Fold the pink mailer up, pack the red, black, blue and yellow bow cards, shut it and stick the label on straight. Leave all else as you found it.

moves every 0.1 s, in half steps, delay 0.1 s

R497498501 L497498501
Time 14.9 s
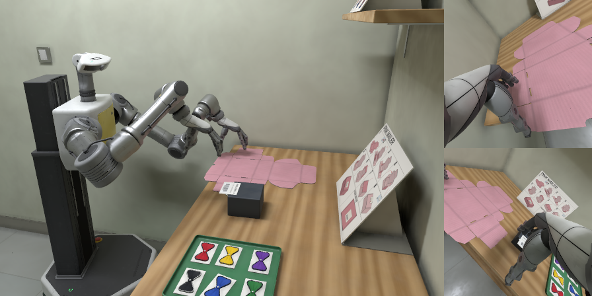C520 R483612545500600500600500502104t509490633i525612635m507613635r489613631e414596478 L512644643500600500400500499104t509510633i525388635m506387635r489387631e443657682

R497496501 L499496502
R499490502e504496502 L499492502e500492500
R498482504e504488502 L498484504e500486500
R496476503e504480502 L496476503e500478500
R496470503e502474501 L497470501e500470500
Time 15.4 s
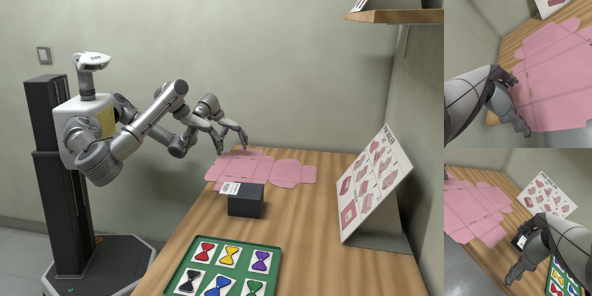C520 R483610545500600500600500502104t509490633i525612635m507613635r489613631e414593478 L512642643500600500400500499104t509510633i525388635m506387635r489387631e443655682

R497462501e502466501 L497462501e500462500
R499456502e504460502 L499456502e500458500
R497450501e504458502 L498450504e503454499
R498444504e505454503 L497444501e505450498
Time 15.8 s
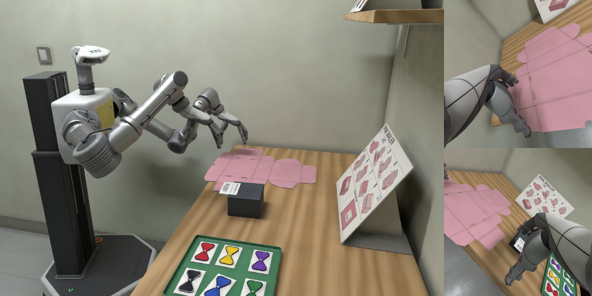C520 R483602545500600500600500501104t509490633i525612635m507613635r489613631e414585478 L512634643500600500400500499104t509510633i525388635m506387635r489387631e443646682

R496446503e505456503 L497446501e505450498
R497452501e504460502 L497452501e503454499
R497458501e504462502 L499458502e500458500
R499458502e504460502 L499458502e500458500
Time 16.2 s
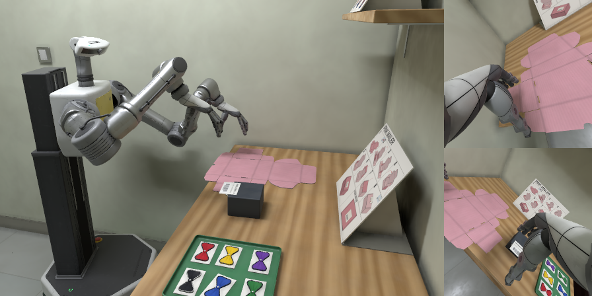C520 R483592545500600500600500501104t509490633i525612635m507613635r489613631e414576478 L512623643500600500400500499104t509510633i525388635m506387635r489387631e444637682

R498456504e504460502 L498456504e500458500
R496456503e504460502 L496458503e500458500
R496454503e504460502 L497456501e500458500
R497456501e504460502 L497456501e500458500
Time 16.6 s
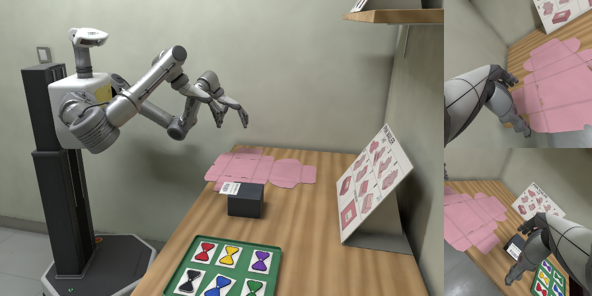C520 R483584545500600500600500501104t509490633i525612635m507613635r489613631e414567478 L512615643500600500400500499104t509510633i525388635m506387635r489387631e444628682

R499456502e504462502 L497456501e500458500
R498458504e504462502 L496458503e500458500
R496458503e504462502 L498458504e500458500
R496458503e502462501 L498458504e500458500
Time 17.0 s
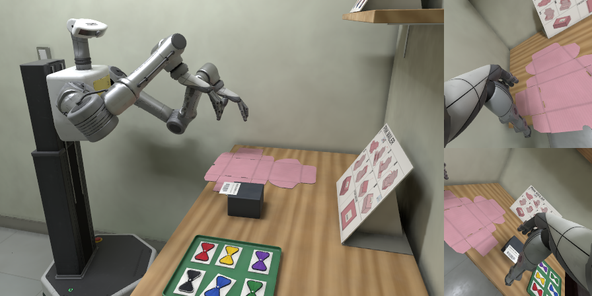C520 R483575545500600500600500501104t509490633i525612635m507613635r489613631e414558478 L512606643500600500400500499104t509510633i525388635m506387635r489387631e444620682

R497456501e502460501 L497458501e500458500
R497456501e504460502 L497456501e500458500
R497452501e504460502 L497452501e503454499
R498454504e505460503 L499454502e503454499
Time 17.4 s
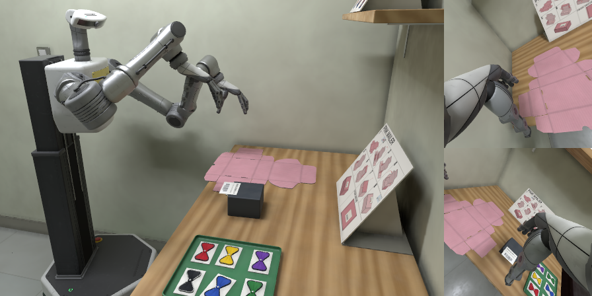C520 R483566545500600500600500501104t509490633i525612635m507613635r489613631e414550478 L512598643500600500400500499104t509510633i525388635m506387635r489387631e444611682

R498454504e505460503 L499456502e500456500
R496456503e504460502 L496458503e499458502
R496456503e502460501 L496456503e500458500
R496458503e504460502 L496456503e500458500
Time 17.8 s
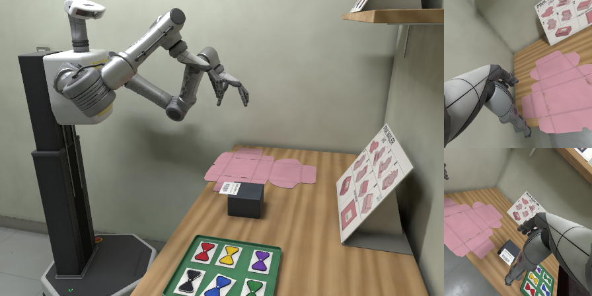C520 R483557545500600500600500501104t509490633i525612635m507613635r489613631e414541478 L512589643500600500400500499104t509510633i525388635m506387635r489387631e444602682

R496454503e504460502 L499454502e501456498
R497454501e504460502 L497456501e500456500
R499454502e504458502 L496454503e500454500
R498454504e504458502 L496454503e500454500
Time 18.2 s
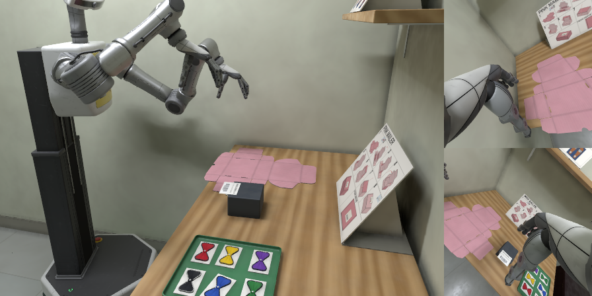C520 R483549545500600500600500501104t509490633i525612635m507613635r489613631e414532478 L512580643500600500400500499104t509510633i525388635m506387635r489387631e443593682

R496452503e504458502 L498452504e502454501
R496456503e504462502 L499458502e500458500
R497454501e504460502 L497454501e500456500
R496454503e504458502 L497454501e500454500
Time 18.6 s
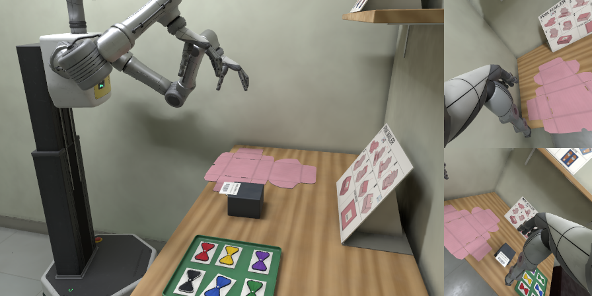C520 R483540545500600500600500501104t509490633i525612635m507613635r489613631e414523478 L512571643500600500400500499104t509510633i525388635m506387635r489387631e443584682

R496452503e504456502 L496452503e502454501
R496454503e504460502 L496456503e500456500
R498454504e504460502 L496454503e500456500
R498454504e504458502 L498454504e500454500
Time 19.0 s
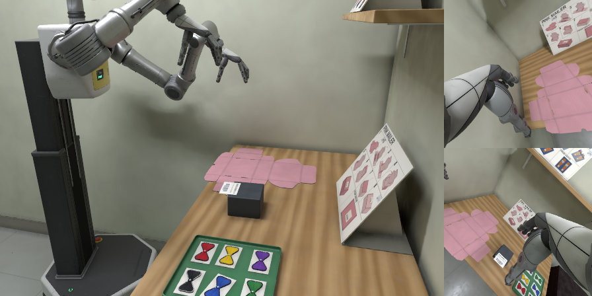C520 R483530545500600500600500501104t509490633i525612635m507613635r489613631e414514478 L512562643500600500400500499104t509510633i525388635m506387635r489387631e443575682

R496454503e504458502 L498454504e500454500
R496456503e502460501 L496458503e499456502
R496462503e502462501 L497462501e497460501
R497470501e502470501 L497470501e497466501
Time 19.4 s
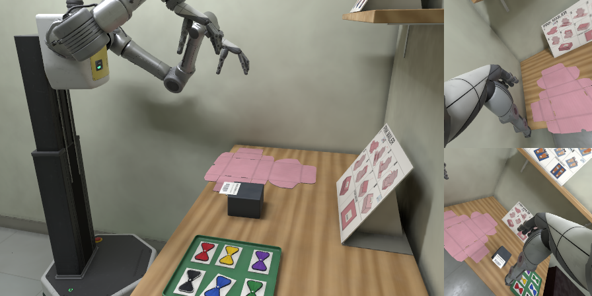C520 R483522545500600500600500502104t509490633i525612635m507613635r489613631e414505478 L512553643500600500400500499104t509510633i525388635m506387635r489387631e443567682

R497478501e502480501 L497478501e498476499
R496486503e504490502 L496486503e500486500
R498492504 L498492504
hold
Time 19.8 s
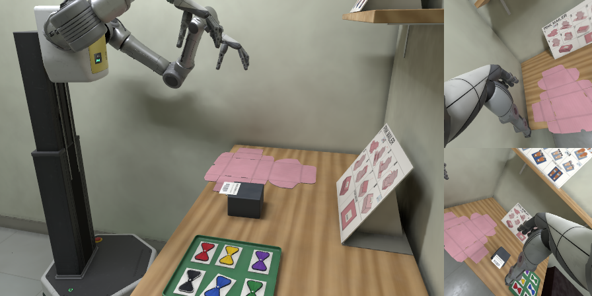C520 R483518545500600500600500502104t509490633i525612635m507613635r489613631e414502478 L512550643500600500400500499104t509510633i525388635m506387635r489387631e443563682

hold
hold
hold
B505497498
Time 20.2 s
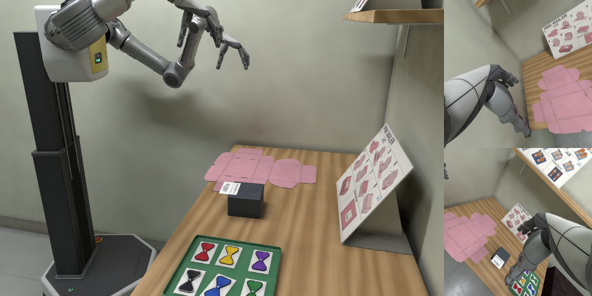C520 R483518545500600500600500501104t509490633i525612635m507613635r489613631e414502478 L512550643500600500400500499104t509510633i525388635m506387635r489387631e443563682

B513492493
B523486488
B531481484
B538476481
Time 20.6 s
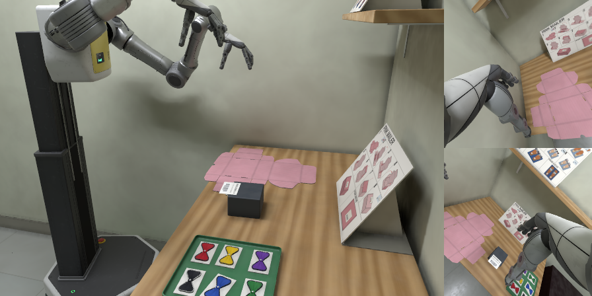C520 R488518537500600500600500498104t509490633i525612635m507613635r489613631e418502472 L520549634500600500400500502104t509510633i525388635m506387635r489387631e453563674

B544472477
B548470475
B550468474
B550468475
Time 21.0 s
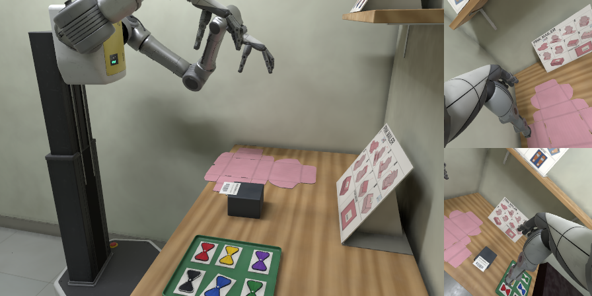C520 R502518515500600500600500492104t509490633i525612635m507613635r489613631e426502455 L540550609500600500400500508104t509510633i525388635m506387635r489387631e475563655

B547470476
B543473478
L495496506 B537477480
B530481484
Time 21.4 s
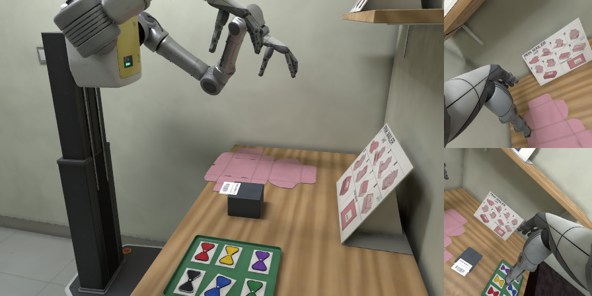C520 R513519493500600500599500485104t509490633i525612635m507613635r489613631e433502438 L557550585500600500401500515104t509510633i525388635m506387635r489387631e495563635

B521487489
B512493494
hold
R494494508
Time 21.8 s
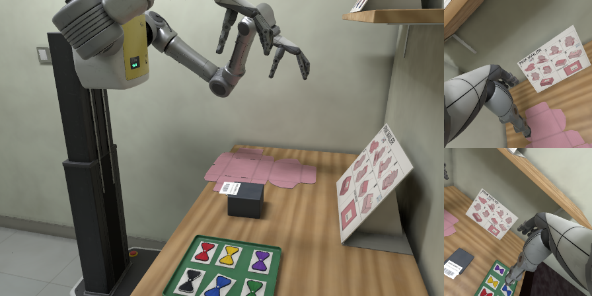C520 R516518486500600500599500483104t509490633i525612635m507613635r489613631e435502433 L562550576500600500401500517104t509510633i525388635m506387635r489387631e501564628

hold
hold
hold
L501500498
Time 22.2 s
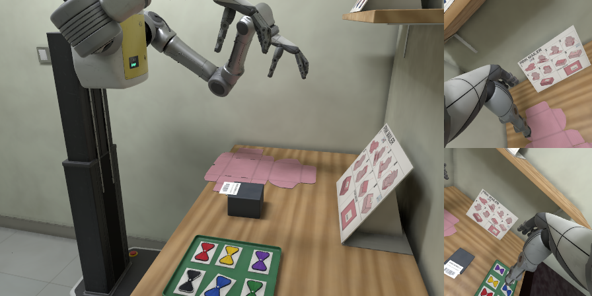C520 R515518487500600500599500483104t509490633i525612635m507613635r489613631e435502433 L562549577500600500401500517104t509510633i525388635m506387635r489387631e501563628

R499502506503500499500
R501510522509502500500
R504526539517504501500e514518504
R510544553529506505500e518530504
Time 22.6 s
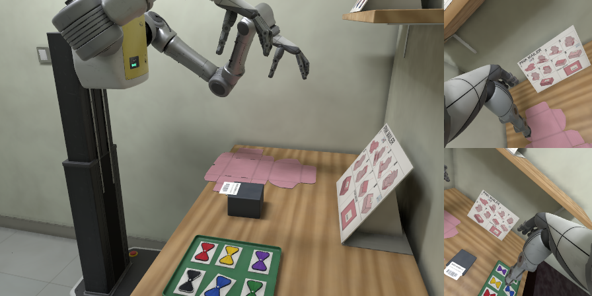C520 R516521490500600506598502482104t509490633i525612635m507613635r489613631e436504433 L562549577500600500401500517104t509510633i525388635m506387635r489387631e501563628

R514560569541508506500e515544505
R515572586553512509500e520554509
R509580604562518514500e521566512
R502582618572524521500e521578516
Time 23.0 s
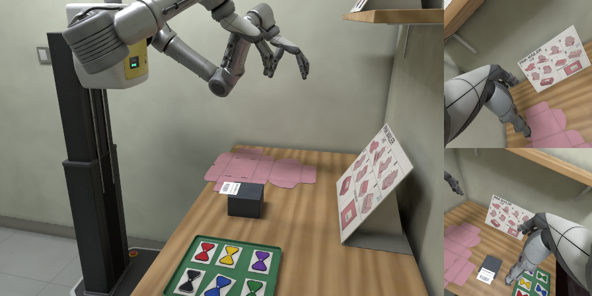C520 R519535508495592540596516477104t509490633i525612635m507613635r489613631e440513435 L562550577500600500401500517104t509510633i525388635m506387635r489387631e501563628

R494584630581530529500e516588518
R488580638591536541500e511598523
R483572640598544550500e503606526
R478564636604550562500e495614533
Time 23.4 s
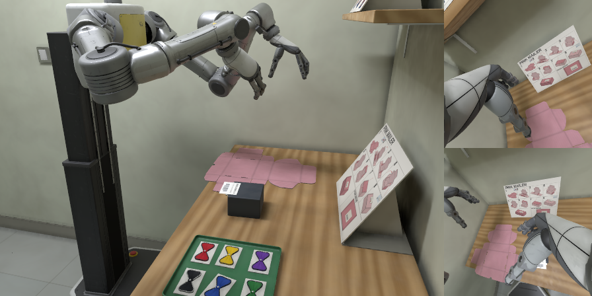C520 R517550536491550586580556476104t509490633i525612635m507613635r489613631e442532439 L562550577500600500401500517104t509510633i525388635m506387635r489387631e501564628

R476556628607554574500e486620540
R476550617609556588500e476624546
R478548603608556599500e468624554
R479552587608556608500e458620557
